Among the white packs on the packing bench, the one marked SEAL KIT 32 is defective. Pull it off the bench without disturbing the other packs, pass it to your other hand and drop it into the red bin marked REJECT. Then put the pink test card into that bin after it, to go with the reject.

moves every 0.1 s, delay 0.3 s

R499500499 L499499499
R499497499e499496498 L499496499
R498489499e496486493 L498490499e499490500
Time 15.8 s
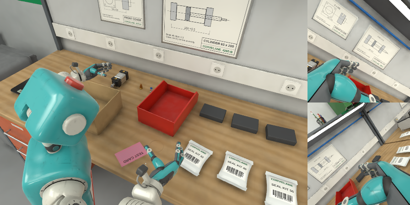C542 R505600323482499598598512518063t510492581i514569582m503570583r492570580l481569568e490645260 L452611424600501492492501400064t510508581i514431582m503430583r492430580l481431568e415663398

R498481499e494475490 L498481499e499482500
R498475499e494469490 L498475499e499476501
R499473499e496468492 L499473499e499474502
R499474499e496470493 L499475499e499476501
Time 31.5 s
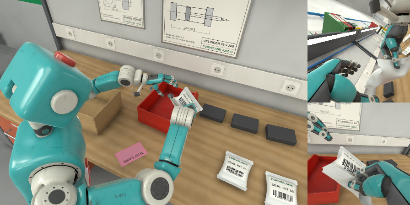C542 R524631388466571562588500548000t512526583i518532582m504528583r494528537l486527534e498624310 L513619403569572493428569504056t510502582i514436583m503436583r492435580l482436570e428629413

hold
hold
hold
hold
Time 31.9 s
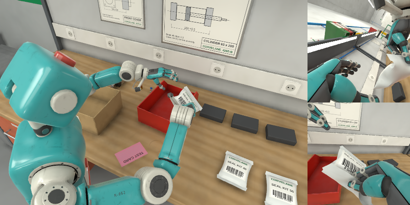C542 R524631388466571562588500548000t512526583i518532582m504528583r494528537l486527534e497624311 L514617408572569495432572512056t510502582i514436583m503436583r492435580l482436570e427625414

hold
L499499496
hold
hold
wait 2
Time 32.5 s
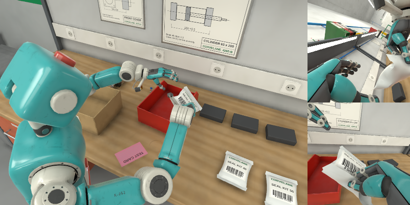C542 R524631388466571562588500548000t512526583i518532582m504528583r494528537l486527534e497624311 L514617407572569495432572512056t510502582i514436583m503436583r492435580l482436570e427625414

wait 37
L505507497498501498500
L513515496495501497500
L519521495493502496500
L522522494493502496500t500493500i500504500m500505500r500505500l500504502
L522522494496501497500
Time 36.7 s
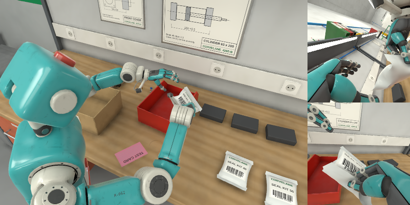C542 R524631388466571562588500548000t512526583i518532582m504528583r494528537l486527534e497624311 L516619407574567493433574511056t510502582i514436583m503436583r492435580l482436570e428626414

L521520494t500494500i500504500m500505500r500505500l500504502
L517516494t500494500i500504500m500505500r500505500l500505501
L513511495t500494500i500504500m500505500r500505500l500505500
L506506496t500495500i500504500m500505500r500505500l500505500
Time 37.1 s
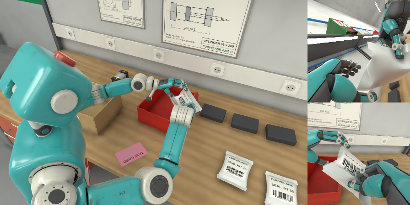C542 R524631388466571562588500548000t512526583i518532582m504528583r494528537l486527534e497624311 L525628406576563487437577506047t510496582i514440583m503440583r492440580l482439571e435633410

Lt500495500i500504500m500505500r500505500l500504500
Li500504500m500505500r500505500l500505500
Lt500496500i500505500m500505500r500505500l500505500
Lt500497500i500505500m500505500r500505500l500504500
